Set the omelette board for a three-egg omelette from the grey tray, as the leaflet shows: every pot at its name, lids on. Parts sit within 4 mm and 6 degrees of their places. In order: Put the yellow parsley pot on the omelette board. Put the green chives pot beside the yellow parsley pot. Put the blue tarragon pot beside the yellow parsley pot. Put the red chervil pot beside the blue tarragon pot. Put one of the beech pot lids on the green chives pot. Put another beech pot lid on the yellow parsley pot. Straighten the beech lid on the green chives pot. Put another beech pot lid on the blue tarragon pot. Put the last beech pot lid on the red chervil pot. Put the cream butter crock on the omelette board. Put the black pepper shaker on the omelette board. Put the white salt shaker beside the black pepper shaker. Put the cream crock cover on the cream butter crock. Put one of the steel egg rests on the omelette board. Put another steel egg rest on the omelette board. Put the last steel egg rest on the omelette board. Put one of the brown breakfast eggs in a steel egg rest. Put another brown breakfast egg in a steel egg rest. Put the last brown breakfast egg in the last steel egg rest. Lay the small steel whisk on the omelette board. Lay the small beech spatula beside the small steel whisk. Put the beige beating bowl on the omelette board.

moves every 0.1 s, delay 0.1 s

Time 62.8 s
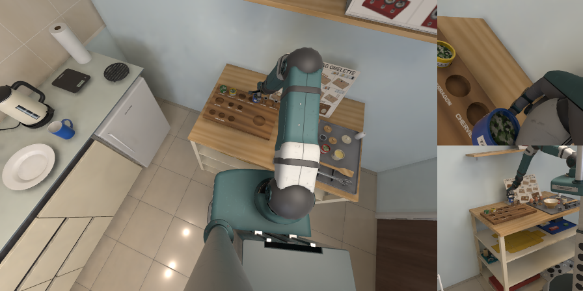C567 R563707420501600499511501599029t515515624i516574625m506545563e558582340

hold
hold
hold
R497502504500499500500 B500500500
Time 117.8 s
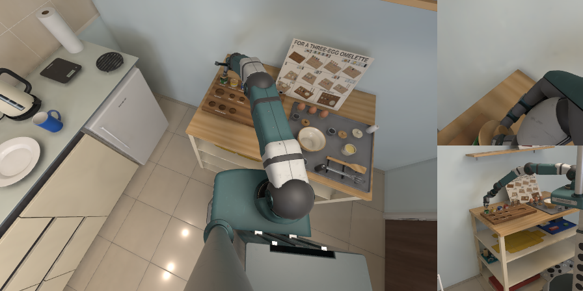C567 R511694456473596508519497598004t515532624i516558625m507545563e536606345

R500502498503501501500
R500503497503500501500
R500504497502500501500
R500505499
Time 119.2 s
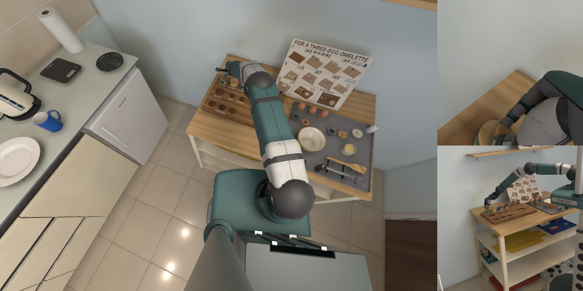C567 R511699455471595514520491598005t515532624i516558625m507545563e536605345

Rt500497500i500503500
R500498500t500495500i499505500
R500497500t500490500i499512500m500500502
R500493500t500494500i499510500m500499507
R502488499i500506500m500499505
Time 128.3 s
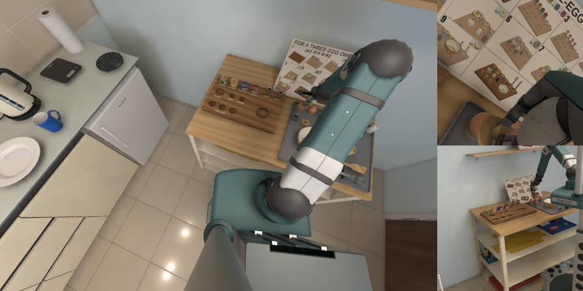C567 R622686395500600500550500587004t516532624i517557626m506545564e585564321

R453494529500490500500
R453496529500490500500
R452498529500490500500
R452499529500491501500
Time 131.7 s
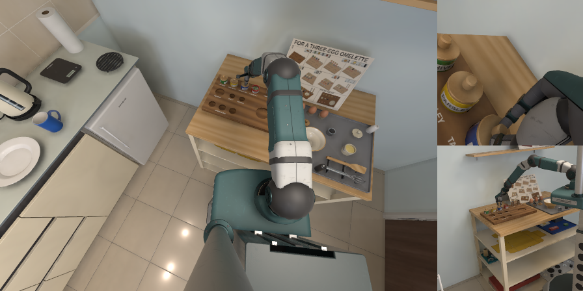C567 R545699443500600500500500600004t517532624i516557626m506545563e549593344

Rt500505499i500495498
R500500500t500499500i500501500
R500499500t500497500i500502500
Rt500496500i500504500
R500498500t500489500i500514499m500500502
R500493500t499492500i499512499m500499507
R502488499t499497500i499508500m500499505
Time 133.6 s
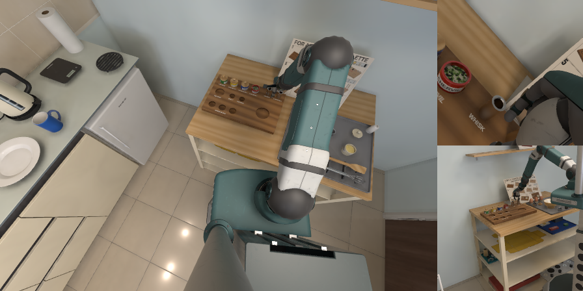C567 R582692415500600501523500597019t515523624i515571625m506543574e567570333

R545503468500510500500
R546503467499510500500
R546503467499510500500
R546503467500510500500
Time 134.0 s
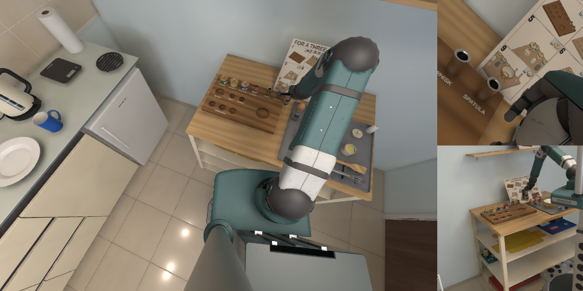C567 R603694400500600500539500592019t515523624i515571625m506543574e577567328

R546503467500510500500
R545503467500510500500
R540503471500509500500
R535503474500508500500
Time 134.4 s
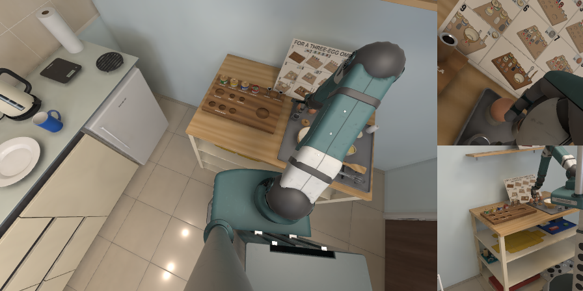C567 R621695387500600500552500585019t515523624i515571625m506543574e587566322

R526502480500506500500
R517501487500504500500
R510500494
hold
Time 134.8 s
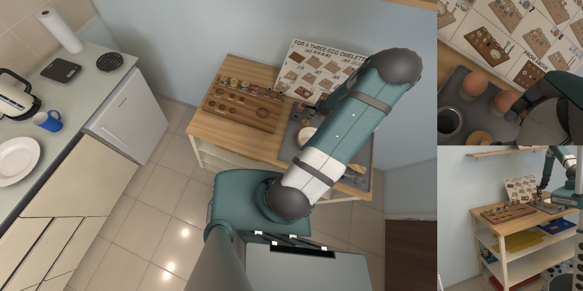C567 R632696379500600500560500580019t515523624i515571625m506543574e592567319

R501500499
R500500499
hold
hold
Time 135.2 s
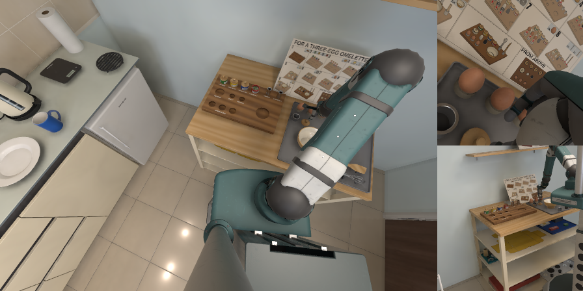C567 R633696378500600500561500579019t515523624i515571625m506543574e593567318

R500505500
R500510500500500500500
R500517500
R500522500
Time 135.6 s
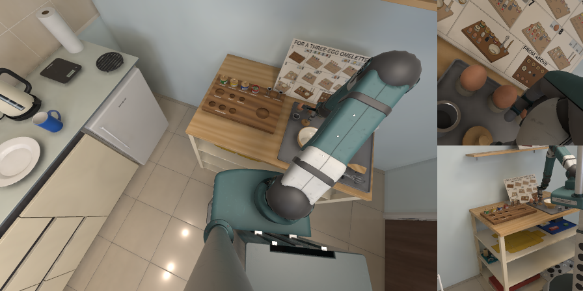C567 R634699378500600500561500579019t515523624i515571625m506543574e593568319

R500523500
R500520500
R499514500
R500509500
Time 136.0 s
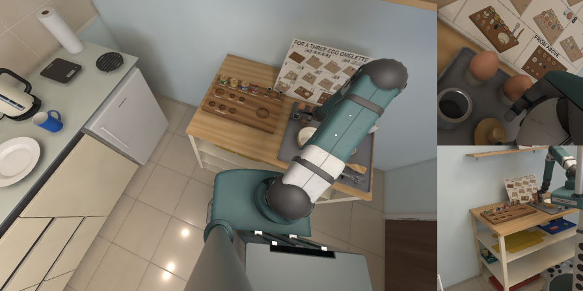C567 R633708378500600500561500579019t515523624i515571625m506543574e596575322

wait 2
R500500500
hold
Rt500505500i500495500
hold
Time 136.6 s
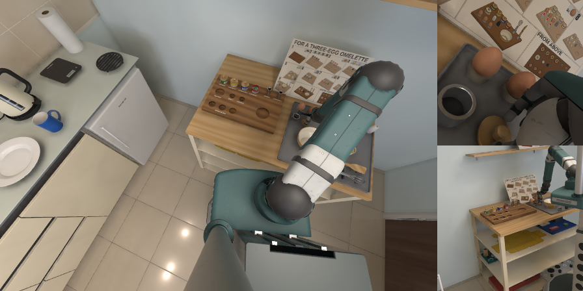C567 R634710378500600500561500579019t515523624i515571625m506543574e596577323

Rt500505500i500495500
Rt500505500i500495500
Rt500504500i500495500
Rt500504500i500494500
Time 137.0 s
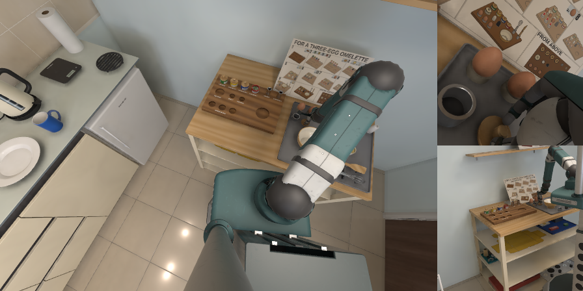C567 R634710378500600500561500579009t515530624i515564626m506543574e596577323

Rt500504500i501494500
Rt500505500i501494500
Rt500503499i500496499
Rt500507498i501492497m500500498
Rt501512496i502488495m500500497
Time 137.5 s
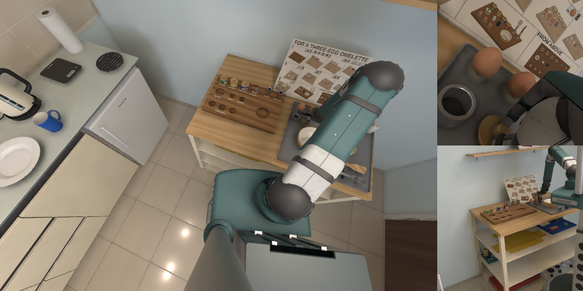C567 R634710378500600500561500579004t515532625i516560626m506544574e596577323

Rt501514495i502488495m500500497
Rt501515495i502487495m500500497
Rt501514496m500500497
Rm500500497
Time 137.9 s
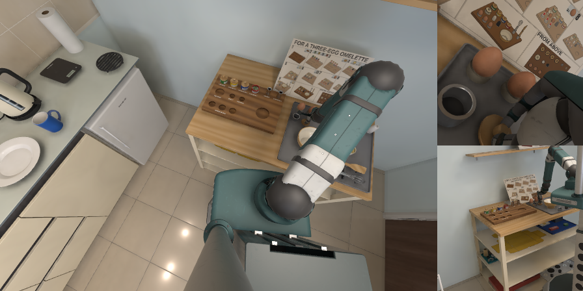C567 R634710378500600500561500579003t515533624i516559625m506544571e596577323

Rm500500497
hold
R500499500m500500497
R500493500
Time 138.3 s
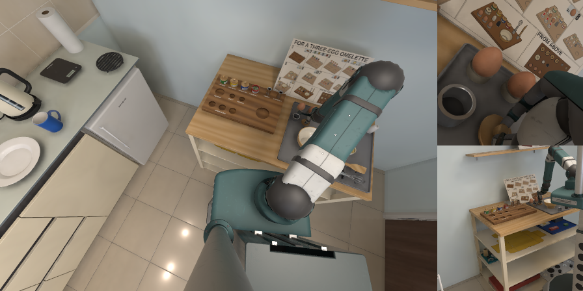C567 R634710378500600500561500579003t515533624i516559625m506544567e596577323

R499484500m500500497
R497473502500499500500
R492465506500498500500
R481465515500495500500m500501498
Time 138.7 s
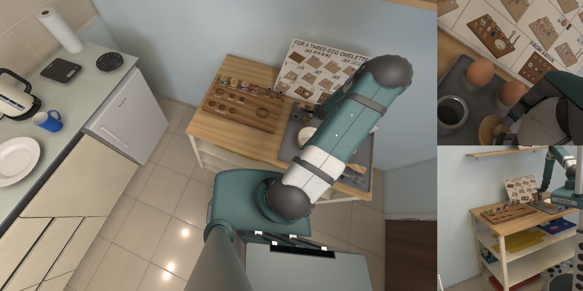C567 R633701379500600500560500580003t515533624i516559625m507544564e594572321

R470471524500492500500
R462483531499490500500
R458492534499490501500
R456497535500490501500
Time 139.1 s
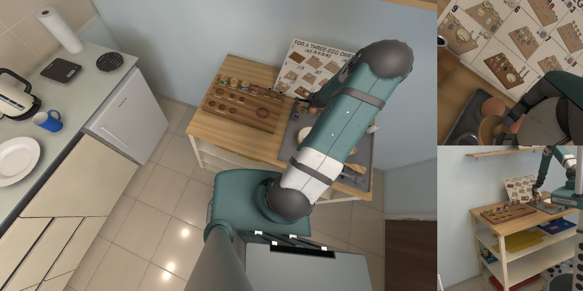C567 R620691389500600500550500587004t515533624i516559625m507545563e586564321

R455497536501490500500
R455497535500490500500
R455497535500490500500
R455497536500490500500
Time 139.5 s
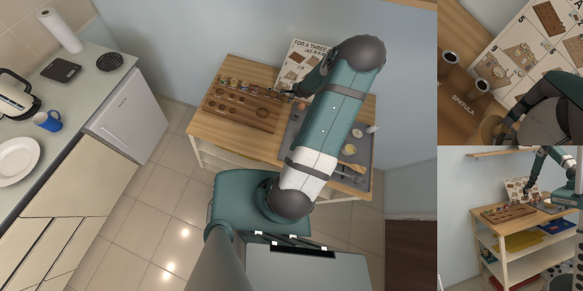C567 R601690404500600499536500593004t515533624i516559625m507545563e576565327

R455497536501491500500
R455497535501491500500
R456497534500491500500
R455498535500491500500
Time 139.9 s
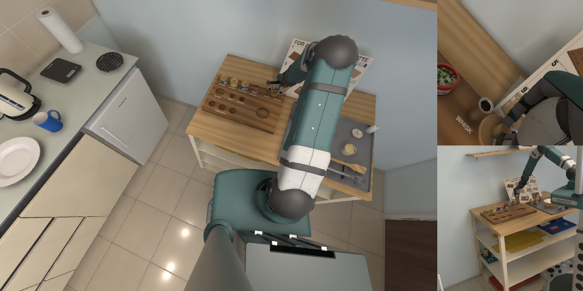C567 R583688419500600500523500597004t515533624i516559625m507545563e567569332

R456499534501492500500
R461504530501493500500
R467509525500495500500
R478512517500497501500
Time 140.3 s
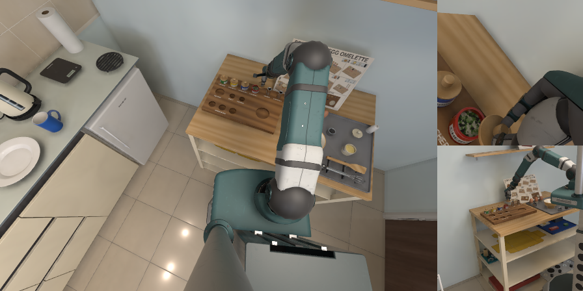C567 R566689432500600500511500599004t515533624i516559625m507545563e559576338

R489512508501498500500
R496507503501499500500
R498502501
hold
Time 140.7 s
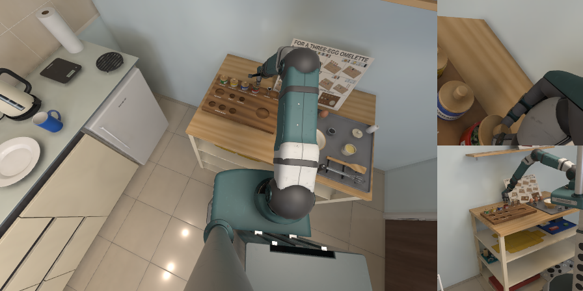C567 R561693436500600500509500600004t515533624i516559625m507545563e556582341

hold
R500500499
R500502499
R500504499t502514496i502487496
R500506500
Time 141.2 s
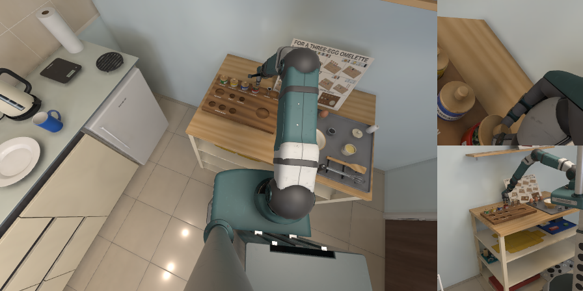C567 R561694435500600500509500600004t515533624i516559625m507545563e556583341

R500506500
R500506499
R500506499
R500506500
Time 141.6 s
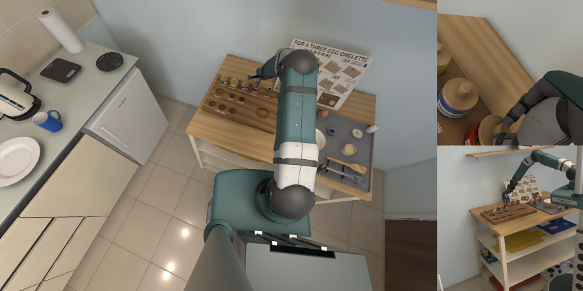C567 R561696435500600500509500600003t516534624i516559626m507545563e556584341

R500505500
R500505500
R500505500
R500503500
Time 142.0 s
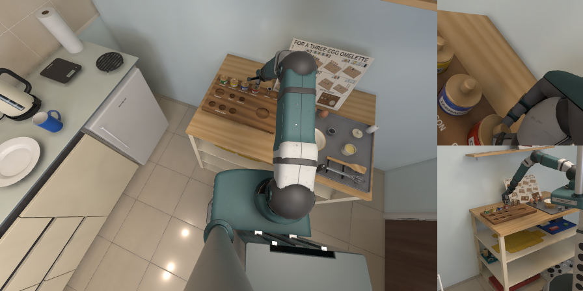C567 R561699435500600500509500600003t516534624i516559626m507545563e556586342

hold
R500502500
hold
Rt502510497i502490497
Rt500503499i500497499
R500501500t500499500i500501500
R500500500t500497500i499503500
Rt500495500i499506500m500500501
R500499500t500482499i500519499m500500502
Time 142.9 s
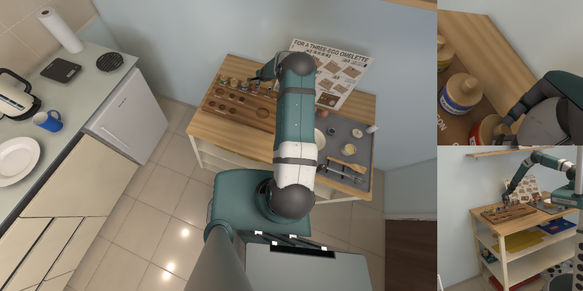C567 R561699435500600500509500600006t515532625i515561626m507545563e556586342

R500497500t500473499i499527499m500499507
R500492500t500476500i500524500
R502487498m500500506
R509480492500502500500m500500505
